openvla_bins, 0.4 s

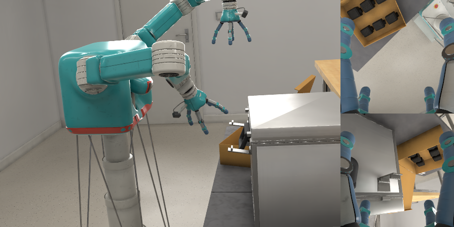R 138 14 1725, 53 66 54, 15 -70 70, 126, tips 0 -73 123, 72 0 123, 0 72 123, -72 0 123. L 251 -301 1934, 8 97 25, -18 26 -95, 126, tips 0 73 123, 73 0 123, 0 -73 123, -73 0 123. Camera 752, -8 -97 -25

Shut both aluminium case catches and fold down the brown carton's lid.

135 179 174 158 144 98 255 128 128 128 128 128 128 128 128 128 128 128 128 128 128 128 128 128 128 255 128 128 128 128 128 128 128 128 128 128 128 128
